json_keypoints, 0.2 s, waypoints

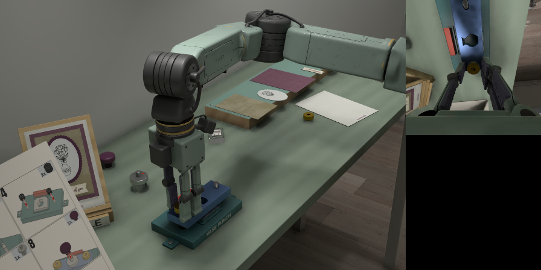R 492 456 70, 0 0 -100, -100 5 0, 34. Base. Camera -106 1023 660, 60 -64 -48, -74 -67 -4
{"arm": {"points": [491.8, 456.5, 190.4, 518.5, 455.2, 70.4, 464.9, 457.7, 70.5]}, "base": [0.0, 0.0, 0.000]}

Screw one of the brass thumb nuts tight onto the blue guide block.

{"arm": {"points": [491.8, 456.6, 190.5, 508.5, 455.8, 70.5, 474.9, 457.3, 70.5]}, "base": [-0.2, 0.1, 0.000]}
